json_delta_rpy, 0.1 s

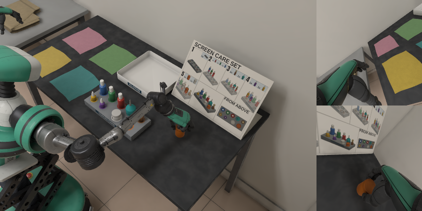R 500 -645 76, 0 -1 -100, 48 -88 0, 35, tips 15 21 124, 24 71 125, 6 71 125, -9 41 57, -21 41 52. L 469 382 215, 0 0 -100, -100 0 0, 96, tips 15 12 123, 21 -106 124, 4 -106 125, -13 -107 122, -28 -104 102. Base. Camera -216 -1005 1124, 55 37 -75, 56 -83 1

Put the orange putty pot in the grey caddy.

{"right": {"position": {"x": -1.0, "y": 0.9, "z": 10.4}, "grip": 0.21, "ring": {"ring_x": -0.9, "ring_y": 0.7, "ring_z": -0.7}}}
